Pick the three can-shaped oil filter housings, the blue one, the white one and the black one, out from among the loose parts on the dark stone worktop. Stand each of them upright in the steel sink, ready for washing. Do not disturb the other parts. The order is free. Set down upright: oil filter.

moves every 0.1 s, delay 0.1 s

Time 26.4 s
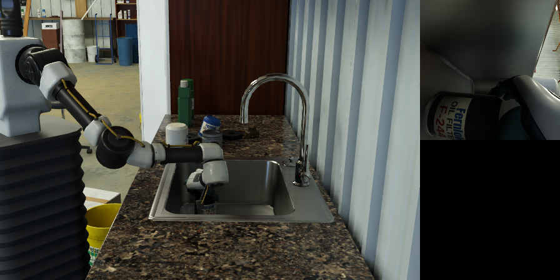C518 R493674625530571564413492549082t514499624i522586627m504606625r487607622l472605602e430611566

R499499500500500500500
R499499500
hold
Rt501499500i500493500
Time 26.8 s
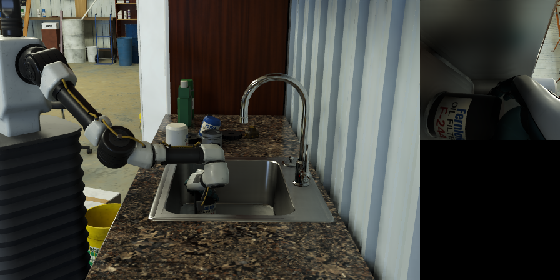C518 R493674625529571565413491549081t513499624i522586627m504606625r487607622l472605602e430610566

Rt500499500i500498500
R499500501i500501500
Rt500499500i500503501
R499498501500501500500t500497500
R499490500500504502500t501490498i500512498
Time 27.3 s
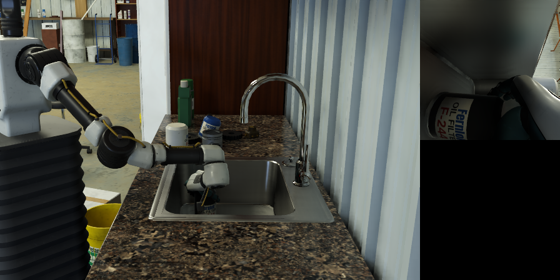C518 R493674625529571564414491549086t513496624i522589628m504606625r487607622l472605602e430611566

R499480500499507504500t502492499i500514497
R499470501499510505500i499513497
R498464502499512507500
R498461504499514509500i500503499
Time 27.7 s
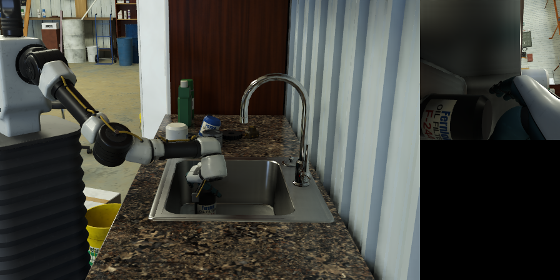C518 R493666625532573560420487559096t515488623i521603625m504606625r487607622l472605602e429607559

R499461509500515510500i500502499
R499468516501515512500
R499474521501515513500
R500479524501515513500
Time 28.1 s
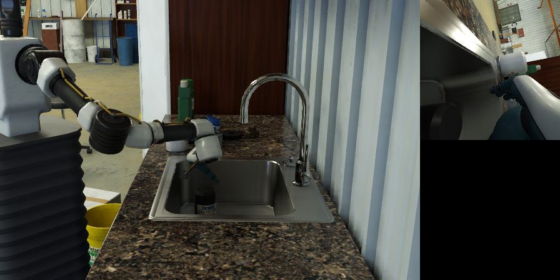C518 R493652629532579553438475574096t515488623i521602625m504606625r487607622l472605602e430594549

R501480526501515513500
R501480527502515513500
R500480526502515513500
R500480525502515513500
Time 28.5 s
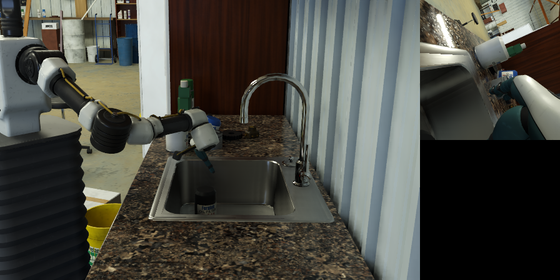C518 R493645639527584548461464585096t515488623i521601626m504606625r487607622l472605602e431594550

R501481526501515513500
R501481526501515513500
R501480526502515513500
R500481525502515513500
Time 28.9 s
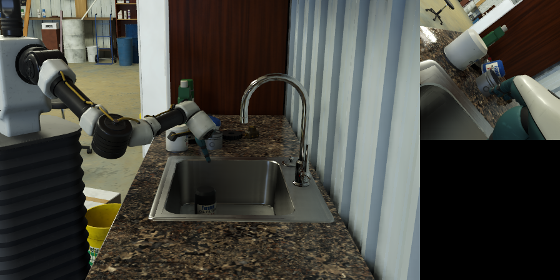C518 R494637649521587544487458590096t515488623i521601626m504606625r487607622l472605602e430598553

R500481526501515513500
R500481526501515513500
R501480526502515513500
R501481525502515513500
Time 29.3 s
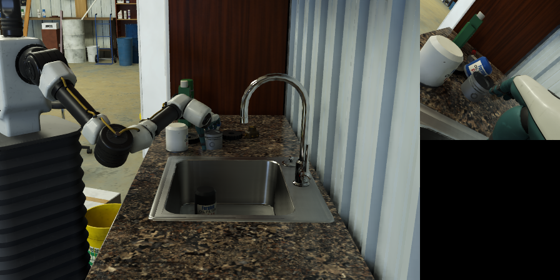C518 R494630660513590542515456589096t515488623i521601626m504606625r487607622l472605602e429608562

R501481526501515512500
R501482527500515512500
R501483529499515512500
R502486530498514511500
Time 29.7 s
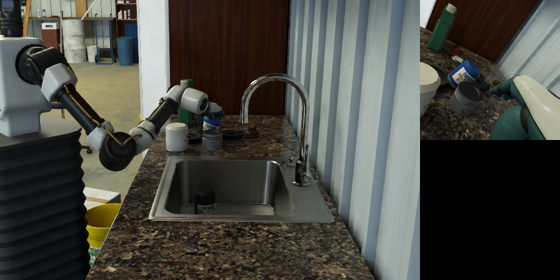C518 R495623671506591541541460582096t515488623i521601626m504606625r487607622l472605602e429618578

R502487533497514510500
R503489534496514510500
R503490536495514509500
R503493537493513508500
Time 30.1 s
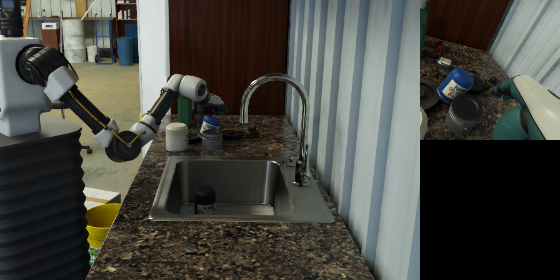C518 R496618684499593537562472573096t515488623i521601626m504606625r487607622l472605602e428623605

R502494538492512508500
R503495539492512507500
R503497539491511506500
R503499539490510505500
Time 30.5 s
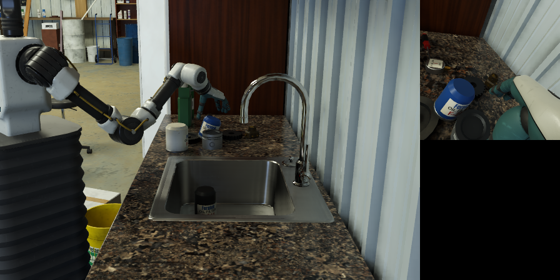C518 R498617702492596526578490562096t515488623i521601626m504606625r487607622l472605602e425614638

R504499539490510505500
R504500537490509505500
R504501534490508504500
R503501528492506503500
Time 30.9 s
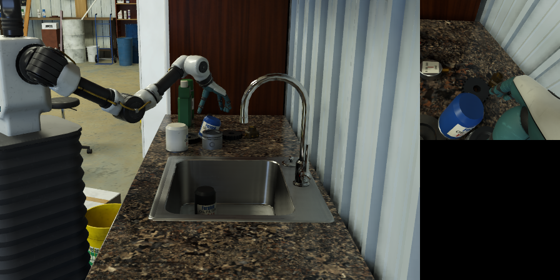C518 R500618717487598513586505552096t515488623i521601626m504606625r487607622l472605602e425597654

R502499521495505502500
R500499510
hold
hold
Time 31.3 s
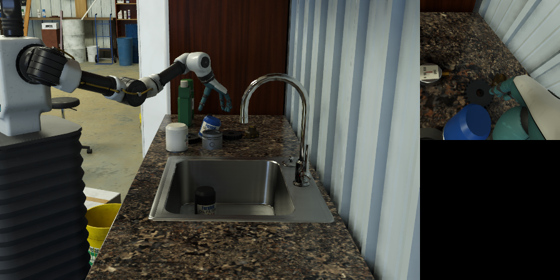C518 R501618723485599509588509547096t515488623i521601626m504606625r487607622l472605602e425589659

R499498500
R499498500499500500500
hold
hold
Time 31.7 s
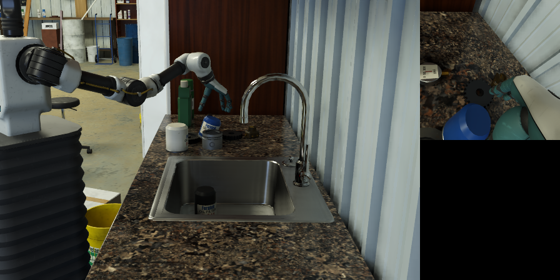C518 R501618722485599508588509547096t515488623i521601626m504606625r487607622l472605602e425589659

hold
hold
hold
R498499499
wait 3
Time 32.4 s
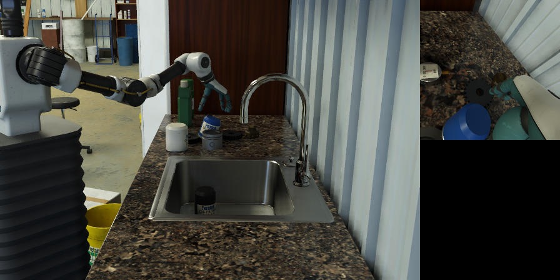C518 R501619722485599508588509547096t515488623i521601626m504606625r487607622l472605602e425589659

R499508503500500501500
R499520506499500503500
R496529505
R493530503500500501500
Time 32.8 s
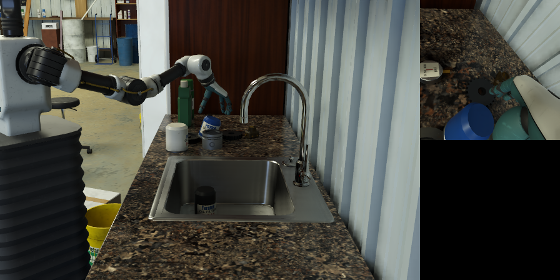C518 R501623723483598507587512547096t515488623i521601626m504606625r487607622l472605602e426587659

R490527501
R491520500
R494510500
hold
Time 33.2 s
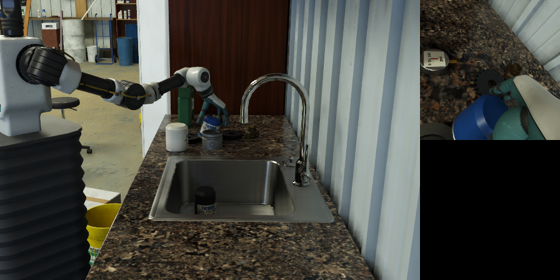C518 R498634724482598507587513547096t515488623i521601626m504606625r487607622l472605602e424592659

Ri500505498
Ri500506498
Rt500505502i500498500m500495500r500494500l501496502
R498499499t500512501i500489500m500488499r500488500l501491505
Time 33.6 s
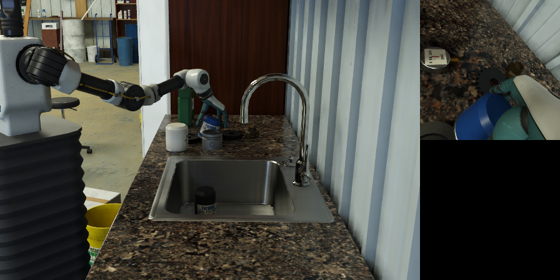C518 R498635724482598507587512547096t515488623i521605625m504606625r487606622l472604602e423593659

Rt500512501i500486501m500489500
Rt500512500i500489500m500488500r500489500l500494503
Rt500511500i500501500m500488500r500489500l500490503
Rt500505501i500498500m500499500r500495500l500495502
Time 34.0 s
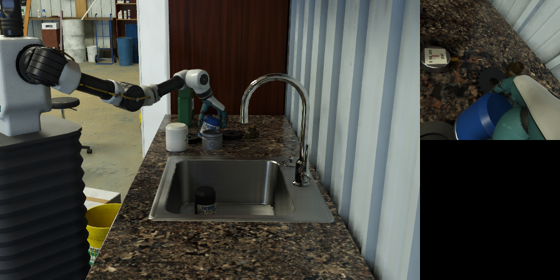C518 R498636724482598507587512547075t515502624i521591626m504593625r487593622l472596607e423593659

R498498500t500517501i500491501m500498500
Rt501530498i500484500m500494499
R498497500t501531497i500484500m500491499
R498488500t502531496i499482499m500488499r501495500l500498501
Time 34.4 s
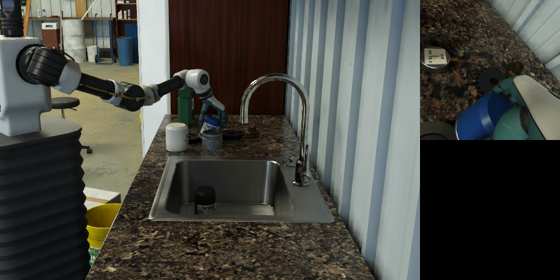C518 R498636724482598507587512547071t515506625i521590626m504593625r487589622l472591609e423593659

R498476499i499481499l500497501
R499461499
R500453497r500495499
R503447490500501499500
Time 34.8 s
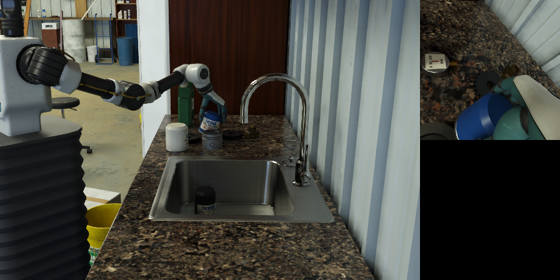C518 R498628724482598507587513547070t515505625i521589625m504592625r487588622l472588610e424591659

R506451478499503498500
R510467463499505496500
R513486452498506495500
R515500446498506495500i499483499r501495500
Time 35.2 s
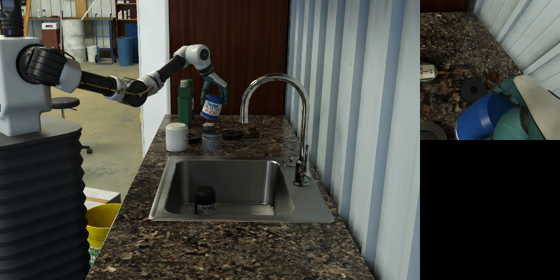C518 R501610716486599508589510544070t516505625i521589625m504591625r487587621l472587610e426590657

R516504446498507495500
R516507446498507495500
R515507447497507495500
R515507445497507494500t500532496
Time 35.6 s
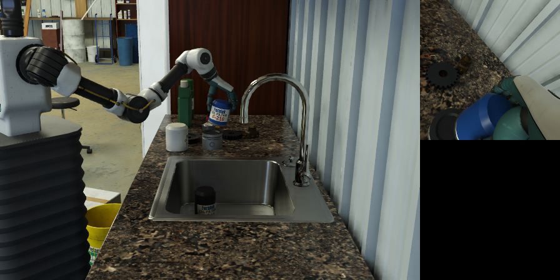C518 R508612693493600506594504535070t516505625i521589625m504591625r487586621l472587610e429602646

R515506447498507494500
R515507447498506494500
R515510447498505495500
R513516448498503495500
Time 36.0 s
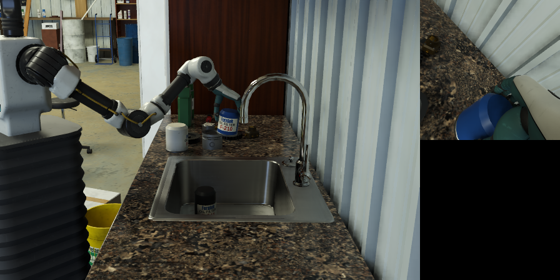C518 R516617668503600503597496524070t516505625i521589625m504591625r487586621l472587610e433613625

R512522450499500495500
R509529455499496496500
R506536459500492496500t499532496
R502543467501487497500
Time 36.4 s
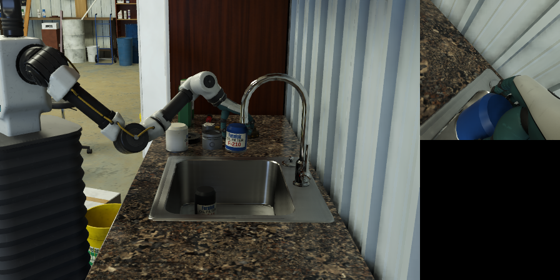C518 R521626650509600501596491525070t516505625i521589625m504591625r487586621l472587610e433618607

R499547474501484498500
R497550480501482499500
R496550484501481499500
R496550486501482499500
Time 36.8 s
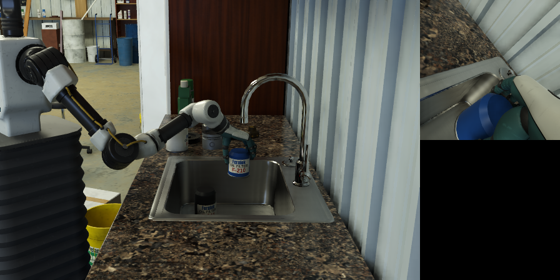C518 R522647638511599505588488545070t515505625i521589625m504591625r487587622l472587610e428621585

R496549487501483499500
R497544490501487499500
R497537493501491499500
R497528498
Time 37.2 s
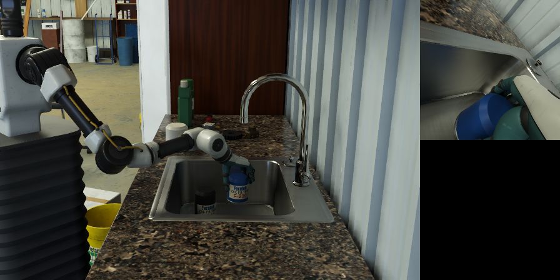C518 R521668632510599509575486565070t515505625i521589625m504591625r487587622l472587610e425621579

R498519499500498500500
R498509500
hold
hold
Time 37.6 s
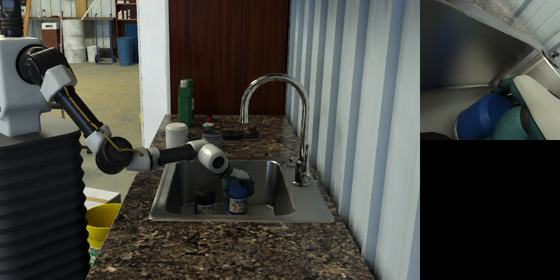C518 R521678632510599510572486568070t515505625i521589625m504591625r487587622l472587610e425622582

hold
Rt498532496m502490500
hold
R499496501
hold
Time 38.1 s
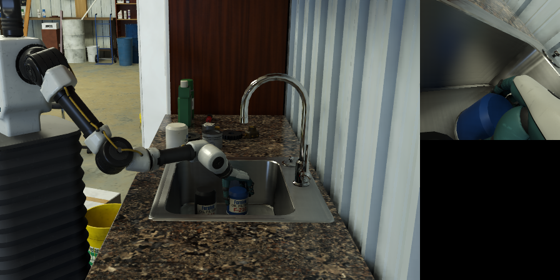C518 R521678632510599510572486568070t514505625i521588625m505591625r487587622l472587610e425622582

hold
Rt501532496m500490499
hold
R499497500
R499499500
R499502500
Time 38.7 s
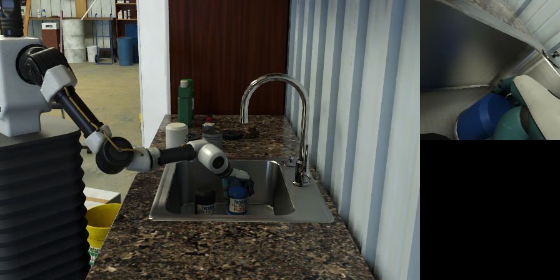C518 R521678632510599510572486568070t514505625i521588625m504591625r487587622l472587610e425622582

R498503500
R498503500
R499502501t502532496i499484500
R499503501
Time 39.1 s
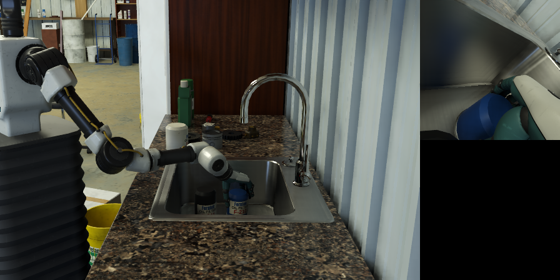C518 R521680632510599510572486568070t514505625i521588625m504591625r487587622l472587610e425623583

R499503500
R499497500
hold
R498497499
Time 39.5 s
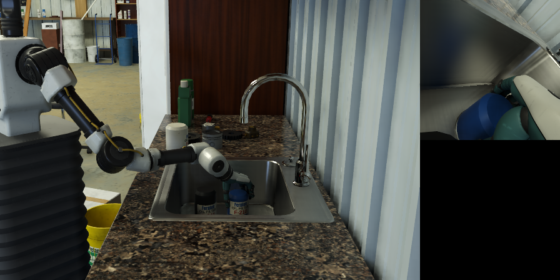C518 R521681632510599510572486568070t515505625i521589626m504591625r487587622l472587610e425623584

hold
hold
hold
Rt501530496l500502499
R499499500t500515500i499492500m500495500r500498500l500501500
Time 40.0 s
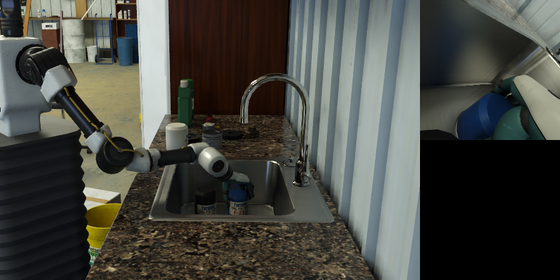C518 R521681632510599510572486568070t515505625i521589626m504591625r487587622l472587610e425623584

Rt500499500i500501500m500501500r500501500
R498499501t500498500i500503500m500503500r500503500l500503499
R498497500t500497500i500504500m500504500r500505500l500504499
R498488500t500489499i500511500m500511500r500515500l500510496
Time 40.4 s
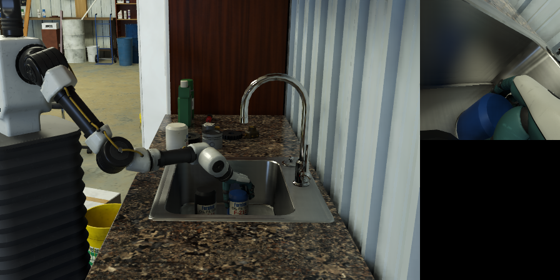C518 R521681632510599510572486568074t515503625i521591626m504593625r487588622l472588609e425623584

R499477500t500486498i500511500m500513500r500516500l500509496
R499465501i500507499m500509500l500508496
R498458502500501499500i500504499r500505500l500507497
R496451509500505498500
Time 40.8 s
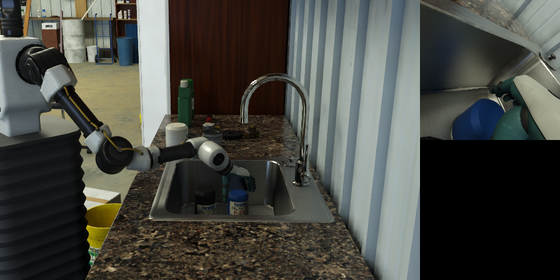C518 R521673632510599510572486568096t515490623i521602625m504606626r487605622l473596606e425621580

R495447517499510497500l499506497
R494446522499512496500
R494447525499513495500
R489450527499512496500
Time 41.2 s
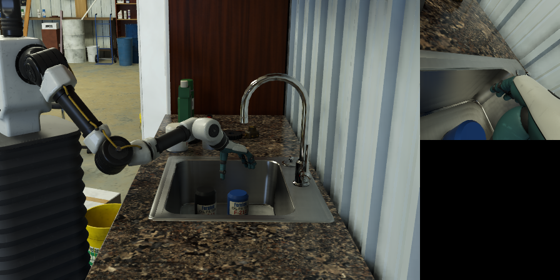C518 R520653637515599507579483559096t515488623i521606624m504606626r487607622l472604602e425621579

R484453530499510498500
R477459532500508500500
R471464534501506502500
R465471535502503504500
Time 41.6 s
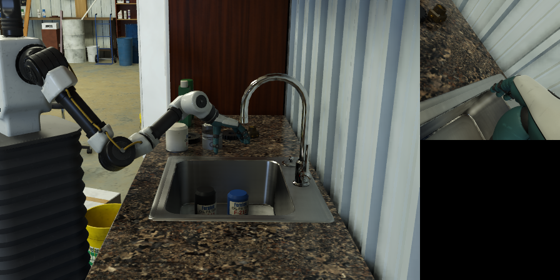C518 R514634649520598504586481547096t515488623i521606624m504606626r487607622l472604602e425625594

R462476535503501506500
R460481535503499507500
R458484535504498507500
R457486534504498508500
